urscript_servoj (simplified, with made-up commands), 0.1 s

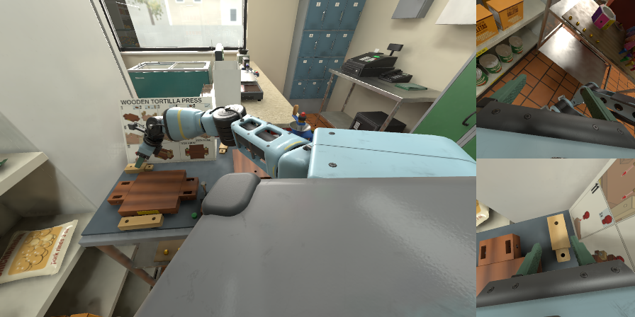R joints 107 42 -96 48 -66 43 -32, 736 -391 893, 55 30 -78, 47 -89 -1, 58. L joints 37 76 -97 132 -56 -30 -78, 188 209 717, 47 -57 -67, -63 -75 20, 110. Torso joints 427. Base. Head -66 40. Camera 137 -78 1346, 31 -70 -64, -92 -40 0
right: servoj([1.8604, 0.7398, -1.6817, 0.8449, -1.1507, 0.7481, -0.5652])
right: rq_move(121)
left: servoj([0.6444, 1.3221, -1.6934, 2.3064, -0.9740, -0.5300, -1.3676])
left: rq_move(0)
set_torso([0.427])
set_base([0.000, 0.000, 0.0000])
set_head([-1.1579, 0.6986])

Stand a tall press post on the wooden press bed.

right: servoj([1.8168, 0.7237, -1.6495, 0.7913, -1.1215, 0.7268, -0.6306])
left: servoj([0.6439, 1.3221, -1.6934, 2.3061, -0.9756, -0.5301, -1.3664])
set_base([0.000, 0.000, -0.0005])
